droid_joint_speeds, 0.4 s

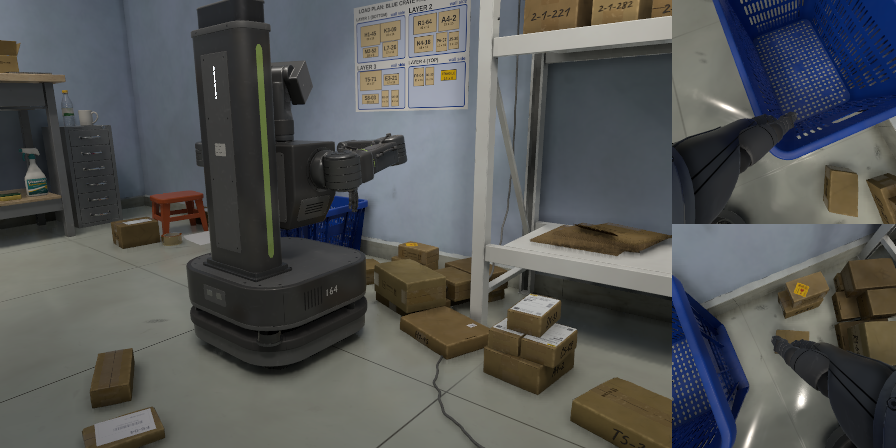R joints 96 -6 -95 69 -86 72 -38, 504 200 342, -13 72 -68, 40 -59 -70, 31, tips 58 73 73, 27 113 89, 5 121 94, -18 114 89, -39 96 78. L joints 120 84 -119 119 -91 75 -37, 454 333 341, 37 -63 -68, 8 -71 70, 31, tips 58 -73 73, 27 -113 88, 5 -121 93, -18 -114 89, -39 -96 78. Torso joints 53. Base. Camera -917 -1103 673, 71 67 -22, 68 -73 -3

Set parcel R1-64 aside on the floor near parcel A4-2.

[0.00, 0.00, 0.00, 0.00, 0.00, 0.00, 0.00, 0.62, 0.000, 0.000, 0.000, 0.000, 0.000, 0.000, 0.000, 0.000, 0.000, 0.000, 0.000, 0.000, 0.000, 0.000, 0.000, 0.00, 0.00, 0.00, 0.00, 0.00, 0.00, 0.00, 0.61, 0.000, 0.000, 0.000, 0.000, 0.000, 0.000, 0.000, 0.000, 0.000, 0.000, 0.000, 0.000, 0.000, 0.000, 0.000, 0.000, -0.026, -0.022, -0.226]
